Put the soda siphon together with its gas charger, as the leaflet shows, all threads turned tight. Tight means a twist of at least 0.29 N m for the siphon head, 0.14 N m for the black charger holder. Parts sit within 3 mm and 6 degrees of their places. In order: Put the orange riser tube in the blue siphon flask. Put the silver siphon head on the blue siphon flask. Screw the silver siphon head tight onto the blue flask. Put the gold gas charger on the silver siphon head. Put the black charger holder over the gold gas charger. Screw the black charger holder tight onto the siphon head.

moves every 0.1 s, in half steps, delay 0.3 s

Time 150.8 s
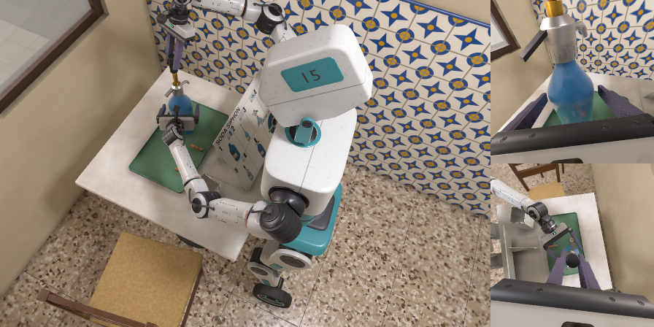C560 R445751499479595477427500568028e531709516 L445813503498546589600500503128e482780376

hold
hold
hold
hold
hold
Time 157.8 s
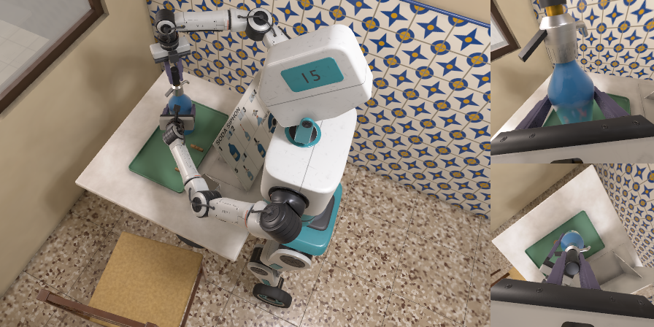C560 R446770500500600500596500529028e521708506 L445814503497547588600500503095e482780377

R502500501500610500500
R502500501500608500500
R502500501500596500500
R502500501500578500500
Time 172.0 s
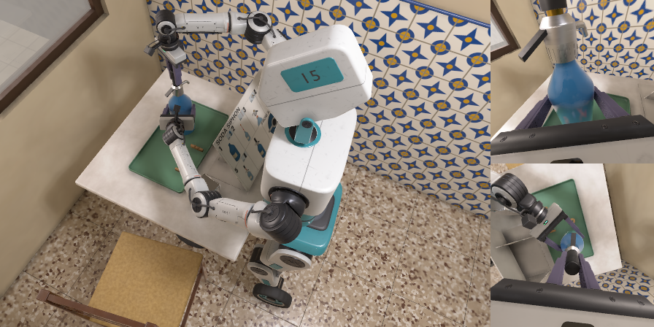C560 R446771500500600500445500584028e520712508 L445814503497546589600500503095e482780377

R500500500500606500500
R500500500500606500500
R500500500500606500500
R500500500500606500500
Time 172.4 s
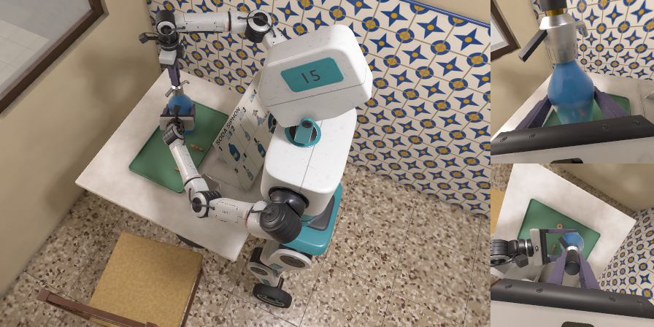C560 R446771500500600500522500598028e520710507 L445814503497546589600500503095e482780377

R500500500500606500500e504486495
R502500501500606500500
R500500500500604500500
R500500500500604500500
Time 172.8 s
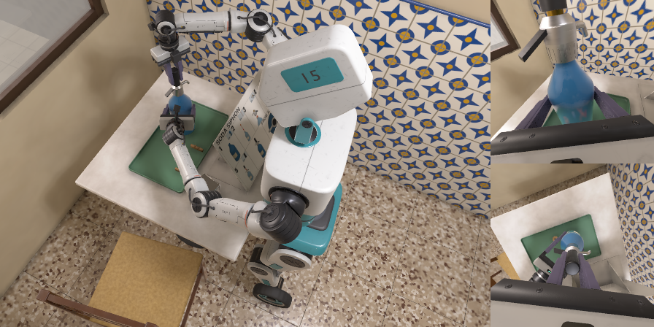C560 R446771500500600500585500552028e520709507 L445814503497546589600500503095e482780377

R500500500500606500500
R502498501500606500500
R502498501500604500500
R502500501500592500500
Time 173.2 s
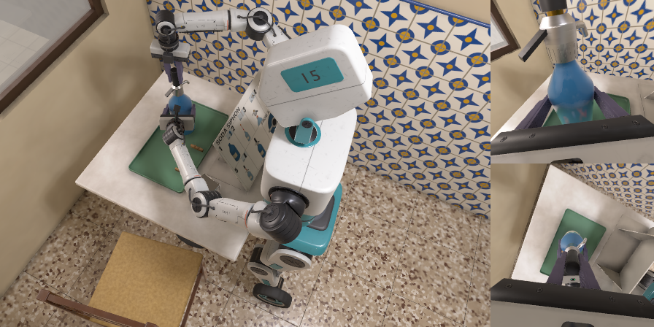C560 R446771500500600500597500476028e521707506 L445814503497546589600500503095e482780377

R500498500500576500500
R502498501500544500500
R502498501500516500500
hold
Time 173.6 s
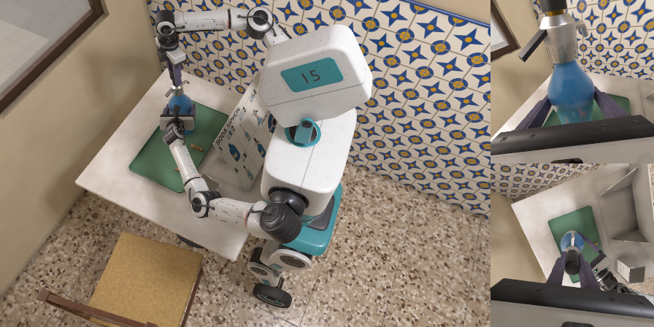C560 R446771500500600500554500416028e521706505 L445814503497546589600500503095e482780377

hold
R502498501500498500516
hold
hold
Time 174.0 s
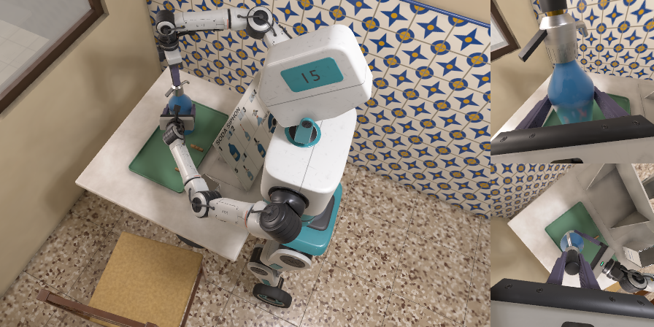C560 R446771500500600500536500407028e521705505 L445814503498546589600500503095e482780377

hold
R498500499500494500500
R498500499500470500500
R501502498500440500500
R502500501500414500500
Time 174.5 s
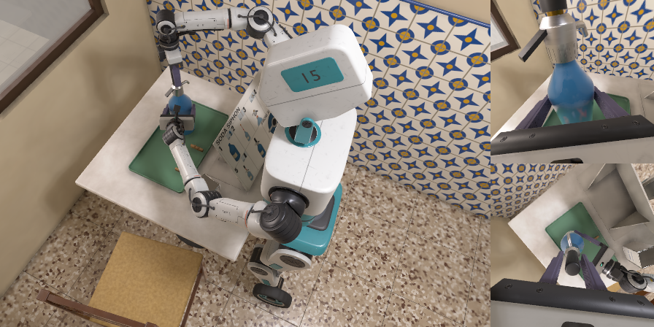C560 R446771500500600500536500407044e521705505 L445814503498546589600500503095e482780377

R500500500500400500500e502502501
R498500499500396500500
R498500499500394500500
R500502500500394500500
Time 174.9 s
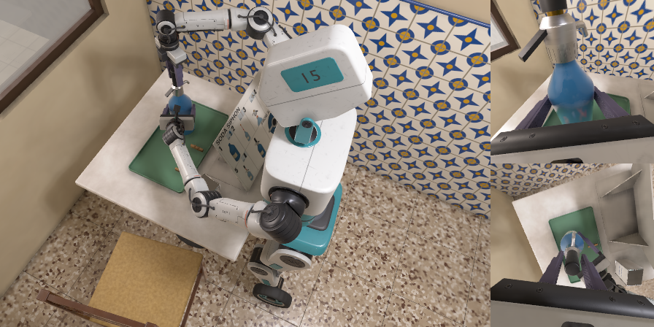C560 R446771500500600500570500429044e521706506 L445814503498546589600500503095e482780377

R502500501500394500500
R500500500502394501500
R500500500499396502500
R500500500500396500500
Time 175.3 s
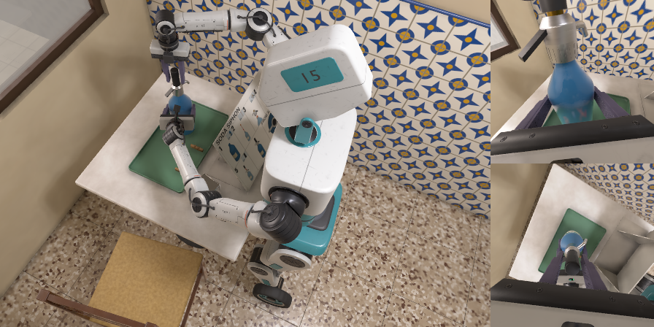C560 R446771500500600500600500500044e520708506 L445814503498546589600500503095e482780377

R500500500500394500500
R500500500500394500500
R500500500500394500500
R500500500500394500500
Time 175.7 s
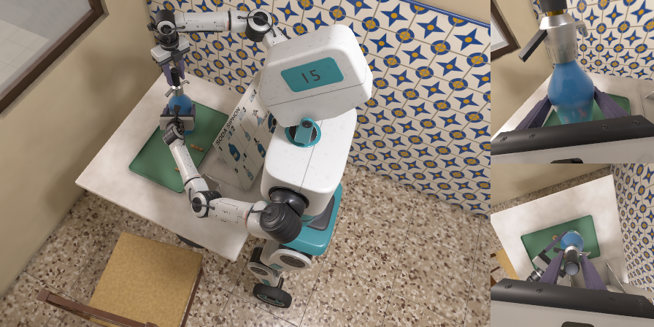C560 R446771500500600500570500571044e520710507 L445814503498546589600500503095e482780377

R500500500500394500500e502500501
R500500500499394502500
R500498500500394500500
R500500500500396500500
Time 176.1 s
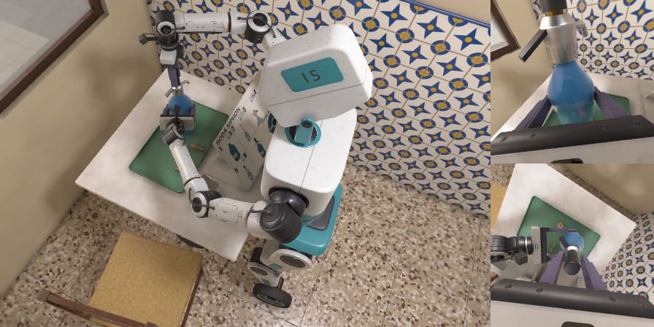C560 R446771500500600500497500600044e520712507 L445814503498546589600500503095e482780377

R500500497500396500500
R500500500500394500500
R500500500500394500500
R500500500500394500500
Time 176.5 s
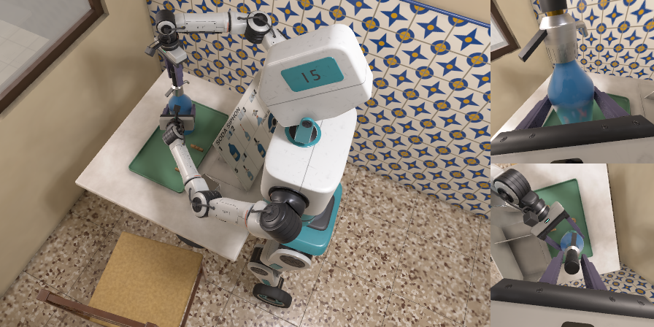C560 R446771500500600500427500568044e520712508 L445814503498546589600500503095e482780377

R502500501500394500500
R500500500500394500500
R500500500500396500500
R500500500500408500500e500496497
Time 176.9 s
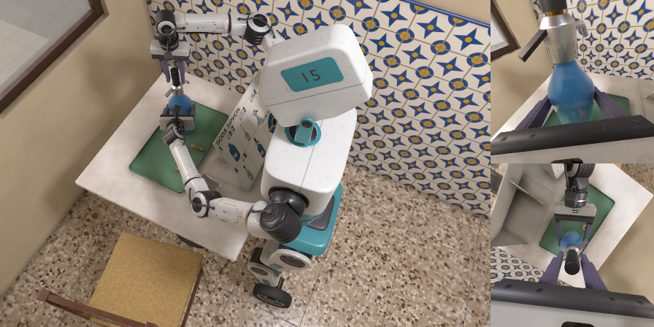C560 R446771500500600500400500495044e520714508 L445814503498546589600500503095e482780377

R500500500500426500500
R500498500500456500500
hold
hold
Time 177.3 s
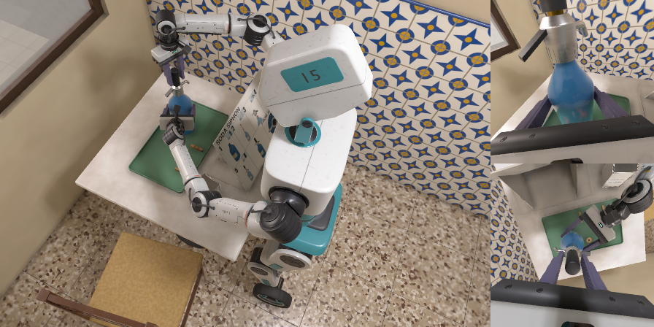C560 R446771500500600500431500427044e520715509 L445814503498546589600500503095e482780377

R498500499502500501460
R500500500502500501460
R500500500500500500460
R500500500500500500469
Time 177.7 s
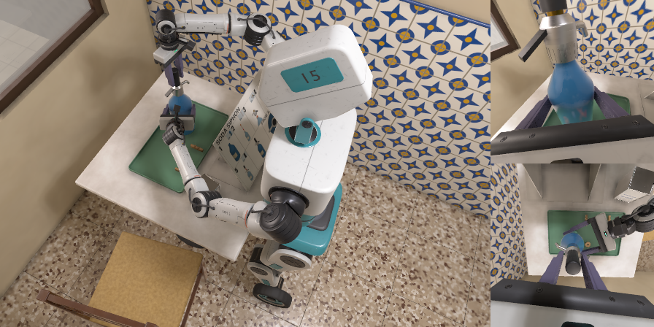C560 R446771500500600500447500415044e520715508 L445814503498546589600500503095e482780377

R502500501500506500500
R502500501498532499500
R500500500498562499500
R501500498500586500500
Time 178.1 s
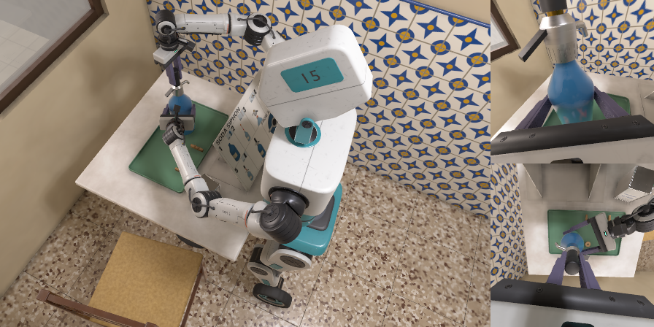C560 R446771500500600500447500415028e520714508 L445814503498546589600500503095e482780377

R502500501498598499500
R502500501498604499500
R500500500500606500500
R500500500500606500500
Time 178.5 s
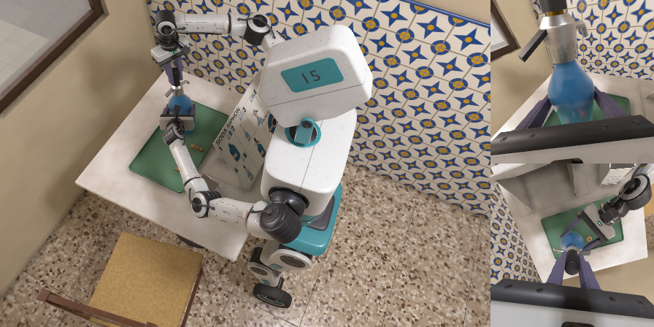C560 R446771500500600500417500444028e520714508 L445814503498546589600500503095e482780377

R500500500500606500500
R500500500500606500500
R500500500500606500500e504490498
R500500500500606500500
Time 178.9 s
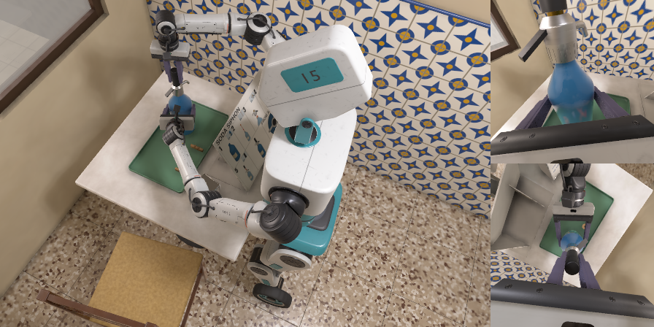C560 R446771500500600500402500519028e520714508 L445814503498546589600500503095e482780377

R500500500500606500500
R500500500500606500500
R500500500500606500500
R500500500500606500500
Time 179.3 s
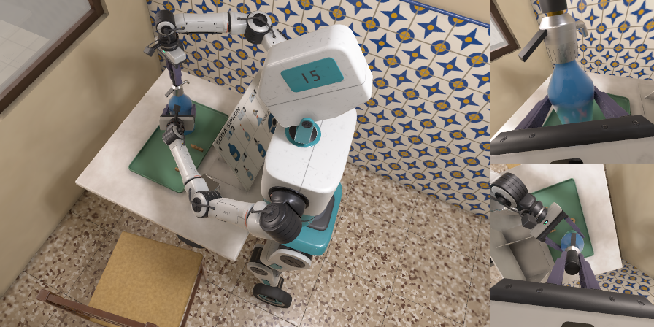C560 R446771500500600500446500584028e520712507 L445814503498546589600500503095e482780377

R500500500500606500500
R500500500500606500500e504488498
R500500500500604500500
R500500500500604500500
